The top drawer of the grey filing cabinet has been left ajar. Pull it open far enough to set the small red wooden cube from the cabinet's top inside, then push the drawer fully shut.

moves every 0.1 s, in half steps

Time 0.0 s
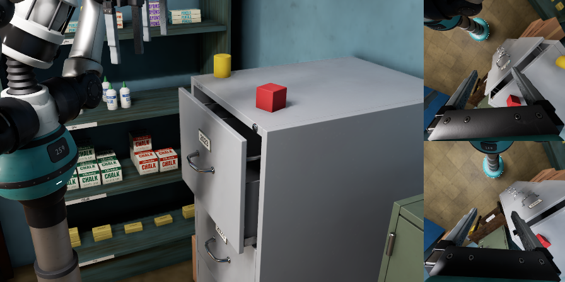C524 R456552473500600500536500593080e404520441 L464552527499600500537500593080e422526567

hold
L507510503498498499500
L517528510495492496500e515524531
L532550521492484490500e517540550
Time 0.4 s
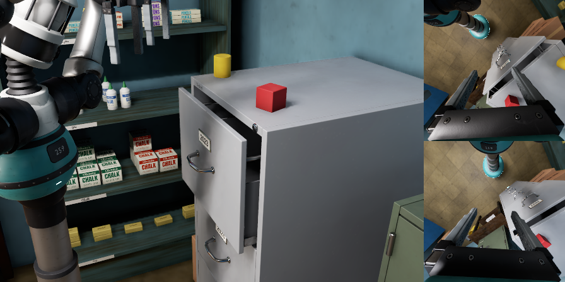C524 R456552473500600500537500593080e404520441 L467557528502600498533501594080e423529570

L548566531490478489500e512546556
L554570536492472490500
L556566536496468494500
L551558532499468497500
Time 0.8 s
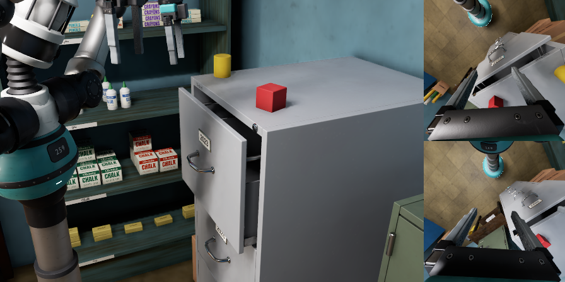C524 R456552473500600500536500593080e404520441 L479571536508599494512505599080e426538580

L545548523503468499500
L541540512503470497500
L542532504504470495500
L546526497504468495500
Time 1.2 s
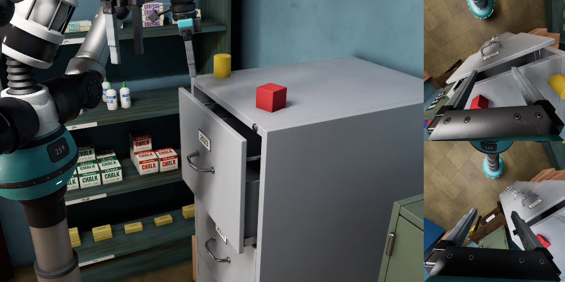C524 R456552473500600500537500593080e404520441 L488580538511599499488502599080e429538580

L550524492504466495500
L552530491504466495500
L552538493504468495500e537498477
L542544495502474496500e535508490
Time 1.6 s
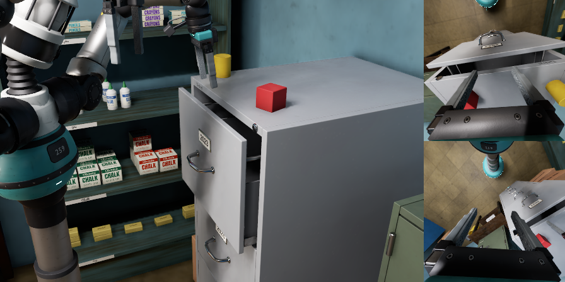C524 R456552473500600500537500593080e404520441 L499587537513599506464499593080e435535573

L527544499501486498500
L513532501501494498500
hold
hold
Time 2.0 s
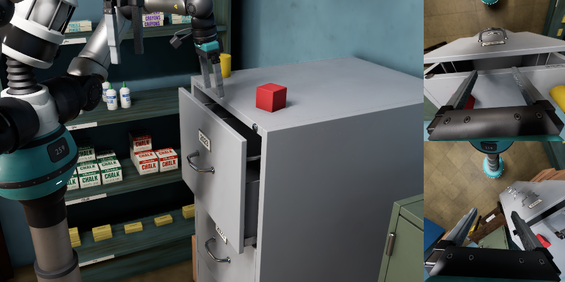C524 R456552473500600500536500593080e404520441 L502593537514599507460499591080e439537573

hold
L500504500
L504524502
L506546505
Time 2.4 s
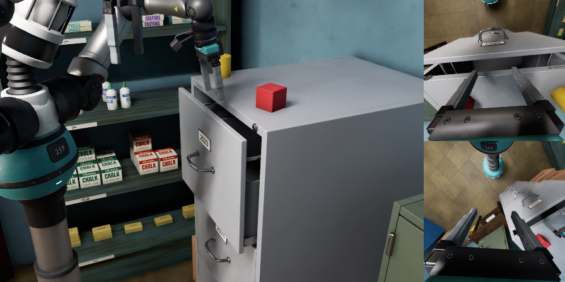C524 R456552473500600500536500593080e404520441 L502596537514599507460499592080e439537573

L510564507
L511572505
L507566503
L502550501
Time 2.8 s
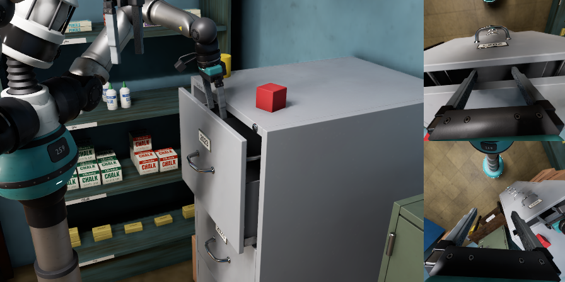C524 R456552473500600500536500593080e404520441 L504610538514599507460499591080e442542576

L489528495
L473508488499500502500
L453500478
L434500470498500504500
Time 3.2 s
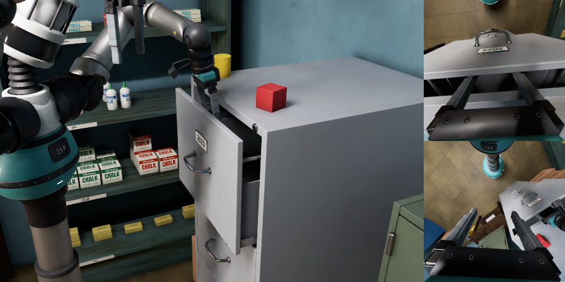C524 R457552474500600500537500593080e404520441 L497612535513599506460499592080e441542577

L416500462498500505500
L409500459498500505500e468486503
L413498460498500505500e470482499
L420498463
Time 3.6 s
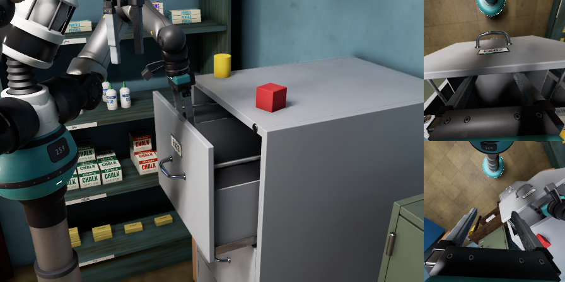C524 R456552473500600500536500593080e404520441 L479612527510599505460499591080e435540578

L429500468498500504500
L436500471
L445500475498500504500
L455500479
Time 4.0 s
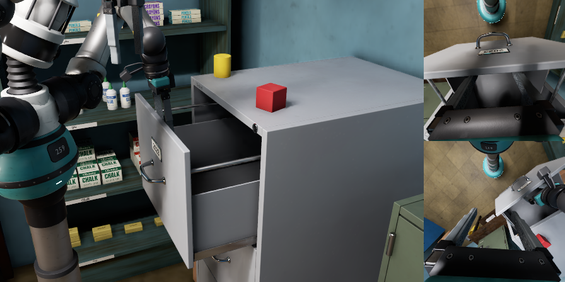C524 R456552473500600500536500593080e404520441 L467612522508600504460499591080e431537577

L465500484499500502500
L477496487499500502500
L496472494499502502500
L517446501499504502500
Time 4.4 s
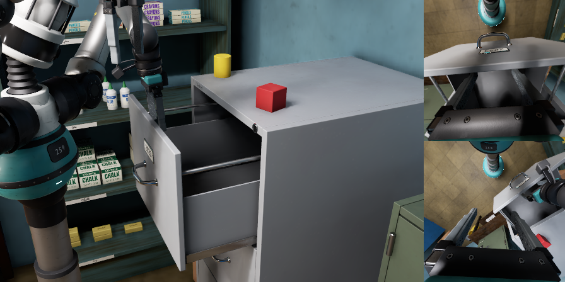C524 R456552473500600500536500593080e404520441 L463608520507600504460499592080e429536577

L544428505497506503500
L564422505497508503500
L578424503496510505500
L584430499496512505500e548500476
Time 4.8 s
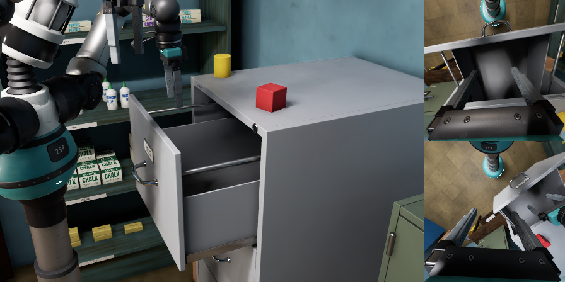C524 R456552473500600500536500593080e404520441 L478592520504600500467502594080e432535575

L584440499496512505500
L586448500496512505500
L584454499495512502500
L582456498496510500500
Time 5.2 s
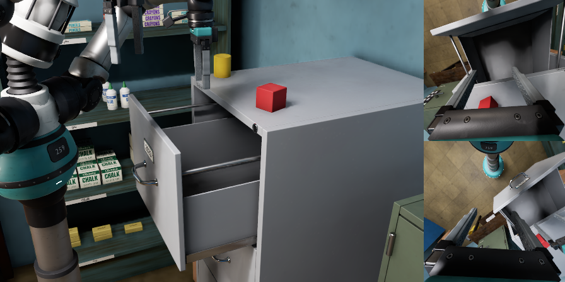C524 R456552473500600500536500593080e404520441 L494582520500600496475504597080e444535567

L587460498499504497500e550502448
L591464498501498492500e552506444
L596472497504488482500e546508448
L594478497507480475500e537508453
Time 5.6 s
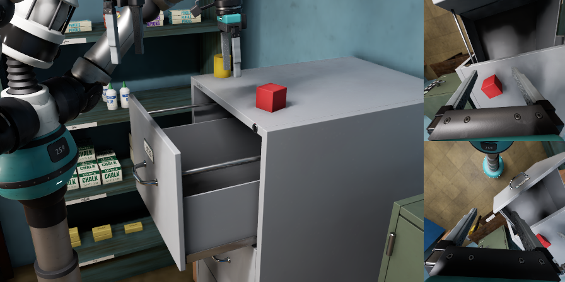C524 R456552473500600500537500593080e404520441 L516574519508600497472505596080e454536555

L580486497511476472500e526506461
L564494499512474473500e518506475
L551498499514472474500e517510486
L544502500514472474497e518512489
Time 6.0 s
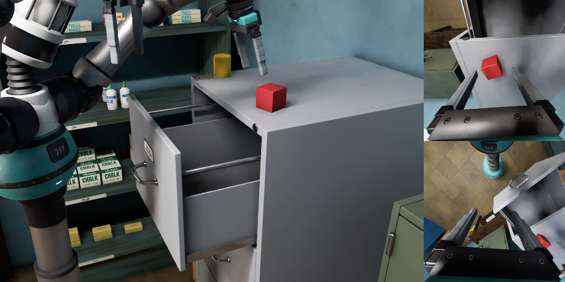C524 R456552473500600500536500593080e404520441 L529573518527596510455503589080e459538548

L539506502515474476500e523518488
L532506502516474479500e526524486
L526506501517474481500e532530484
L522508501517476481500e534534483
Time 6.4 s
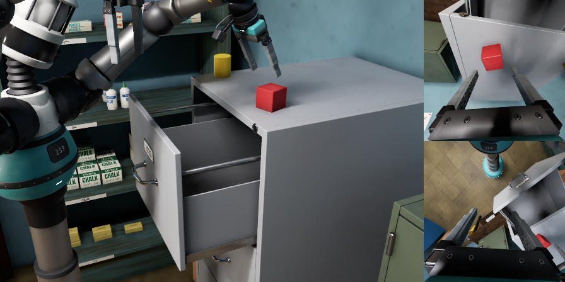C524 R456552473500600500536500593080e404520441 L536574519537589528439501579077e465543545

L517506501513480486500e531532485
L512504503509486491500e523526488
L505502502504492495500e511514494
hold
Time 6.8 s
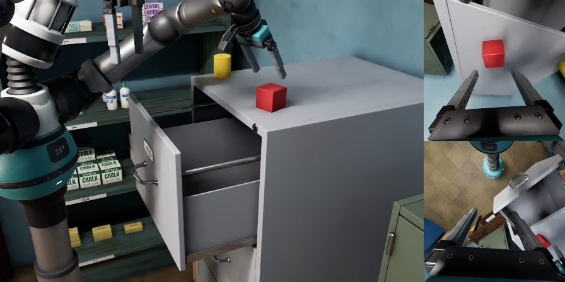C524 R456552473500600500536500593080e404520441 L538575519539584536432500573077e470548543

hold
hold
L505518504498502504500
L509538509496502505500e503508512
L513556510496502505500e502514519
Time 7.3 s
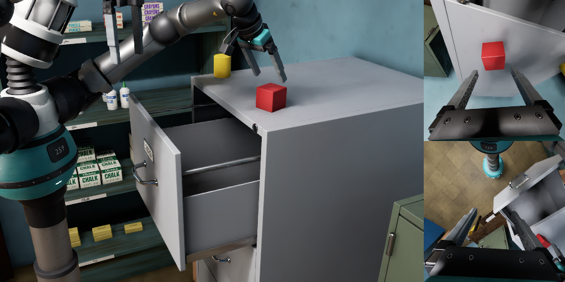C524 R456552473500600500537500593080e404520441 L539579520538586535432500573077e470549544

L513562510
L511562509
L509554509e501510516
L507542508
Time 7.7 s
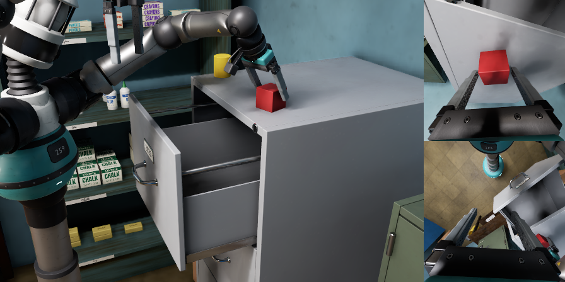C524 R456552473500600500536500593080e404520441 L541592522537586534432500574077e471553548

L505528504
L502516501
hold
L500500500
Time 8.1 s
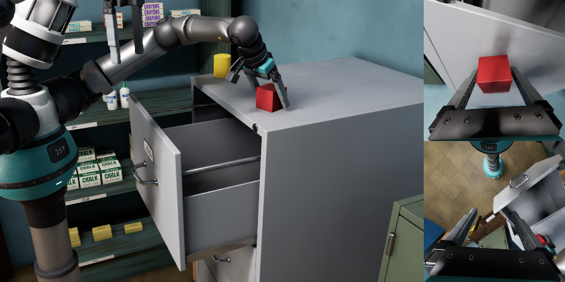C524 R456552473500600500536500593080e404520441 L542596522537586534432500574077e471554549

L499498502500500500460
L499500502500500500460
L500500500500500500460
L500500500500500500460
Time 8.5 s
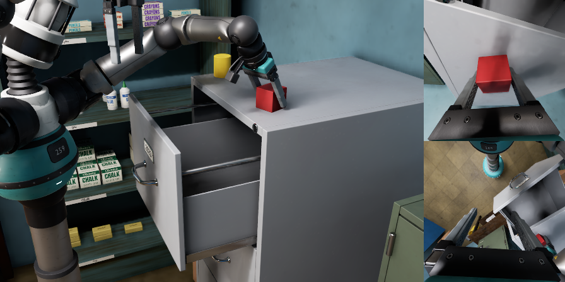C524 R456552473500600500536500593080e404520441 L542596523537586534432500574058e471554549

L500500500500500500460
L500500500500500500490
L500496500500500500490
L498476499500500500490
L495456498
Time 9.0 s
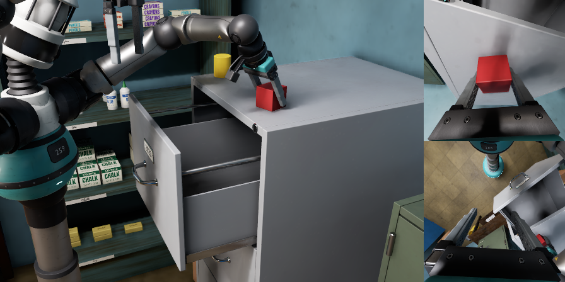C524 R456552473500600500536500593080e404520441 L542594523537586534432500574058e471553549

L488448492
L485450493
L491470496
hold
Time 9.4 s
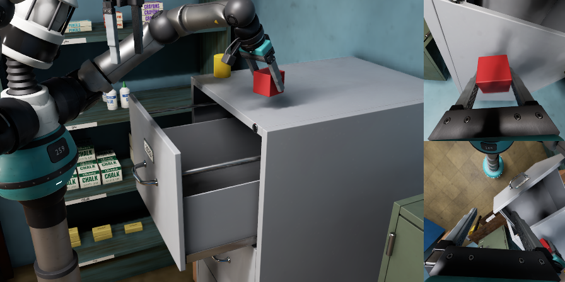C524 R456552473500600500537500593080e404520441 L539585521537586534432500574058e469549547

L500500500
hold
L496498500
L477500496497502501500
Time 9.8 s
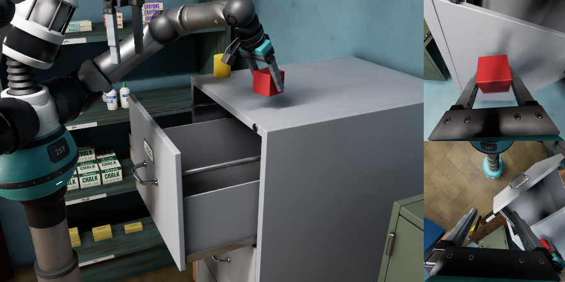C524 R456552473500600500536500593080e404520441 L539585521537586534433500574058e469549547

L455502493495504502500e491502533
L428506489491504505500
L409512487490504507500
L399522489488504508500e467494558
